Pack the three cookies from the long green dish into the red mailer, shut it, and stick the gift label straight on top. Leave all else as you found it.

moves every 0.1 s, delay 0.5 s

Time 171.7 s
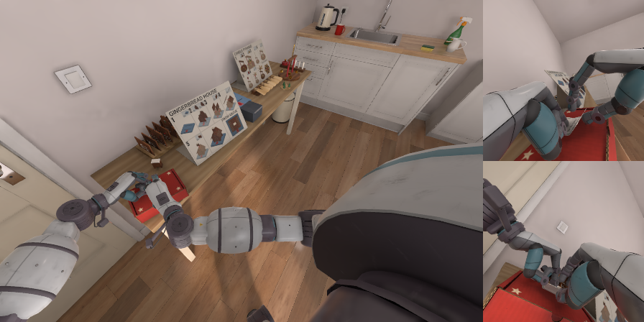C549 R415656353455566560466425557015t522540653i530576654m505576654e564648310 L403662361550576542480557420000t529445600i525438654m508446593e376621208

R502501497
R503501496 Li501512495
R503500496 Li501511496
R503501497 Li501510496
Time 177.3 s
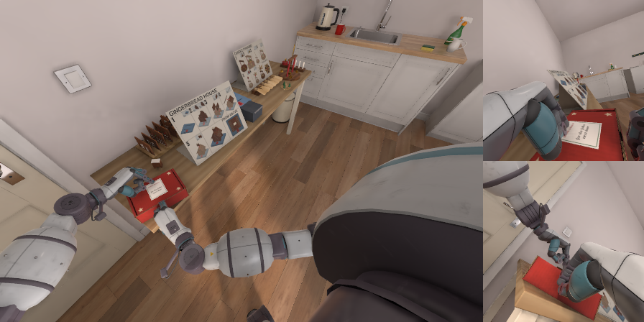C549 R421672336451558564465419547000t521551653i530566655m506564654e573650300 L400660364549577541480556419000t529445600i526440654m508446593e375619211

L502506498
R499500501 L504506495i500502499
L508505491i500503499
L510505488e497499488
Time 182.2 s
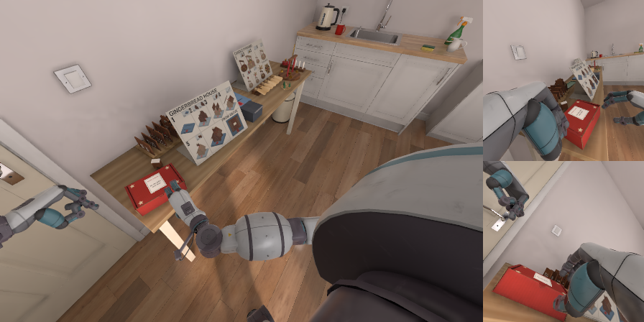C549 R437655345448560560469421553052t521520654i531594656m506591654e587643308 L380631320542587527504528404000t529446600i526441653m508446593e353575168

R511489505
hold
R500500500
hold
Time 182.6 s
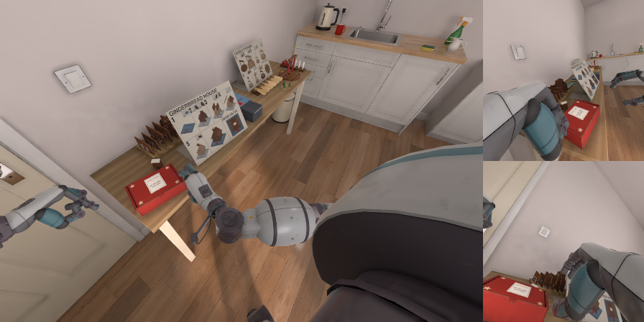C549 R452640351444561556474423559061t521517653i530599655m505598654e603632314 L380631320542587528504528404000t529446600i526441653m508446593e353575169

hold
hold
hold
L500499500
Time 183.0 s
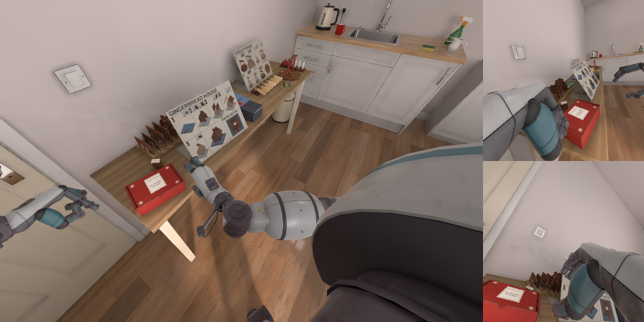C549 R456636352444562555476424560060t521517653i530598655m506598654e609628316 L380631320542587527504528404000t529446600i526441653m508446593e353575169

hold
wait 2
Lt501499502i499495501
Lt499501519i498478505m500498513
Lt496520545i497461505m498482541
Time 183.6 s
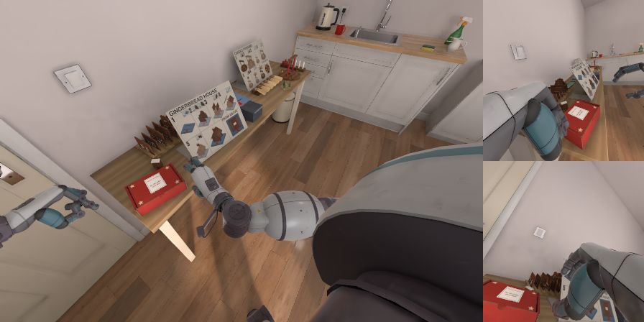C549 R456636352444562555476424560060t521517653i530598655m506598654e608628316 L380631320542587527504528404000t529446600i526441653m508446593e353575169

Lt493555550i501443501m497455556
Lt494562532i504450496m498430544
Lt496547509i506467495m500450521
Lt499522498i504484496m501471503
Lm500486500
hold
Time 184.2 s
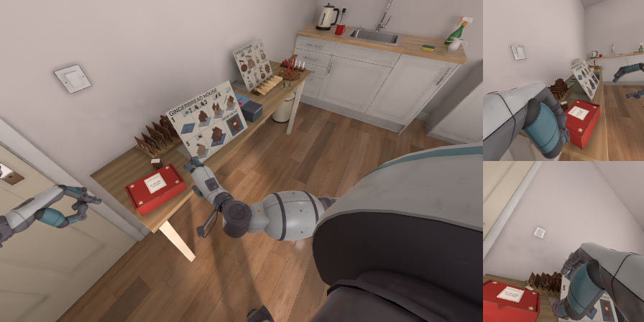C549 R456636352444562555476424560060t521517653i530598655m506598654e608628316 L380631320542587527504528404000t528448621i524422658m508444610e353575169

hold
hold
hold
hold
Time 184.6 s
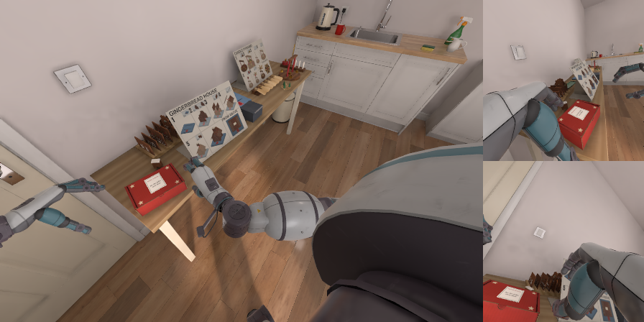C549 R456636352444562555476424560060t521517653i530598655m506598654e608628316 L380631320542587527504528404116t522512652i529375655m506377655e353575169

hold
hold
hold
hold
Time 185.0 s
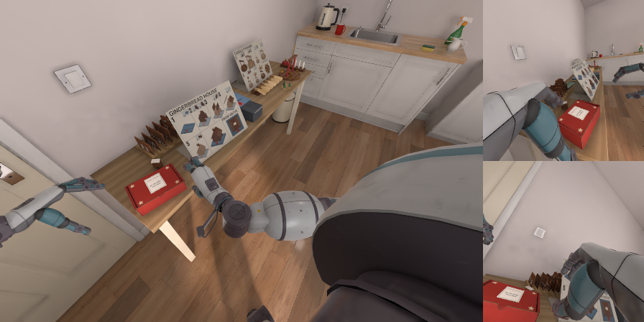C549 R456636352444562555476424560060t521517653i530598655m506598654e608628316 L380631320542587527504528404119t522513652i529373654m506369655e353575169

hold
hold
hold
hold
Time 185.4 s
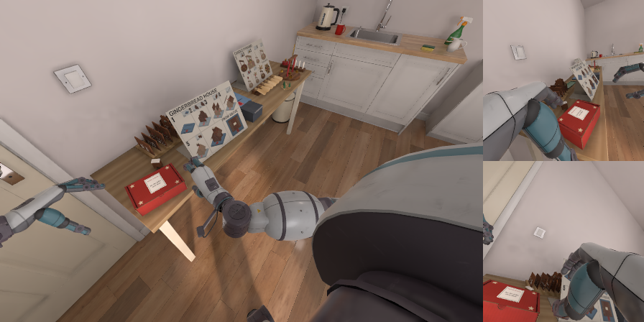C549 R456636352444562555476424560060t521517653i530598655m506598654e608628316 L380631320542587527504528404119t522513652i529373654m506369655e353575169

done
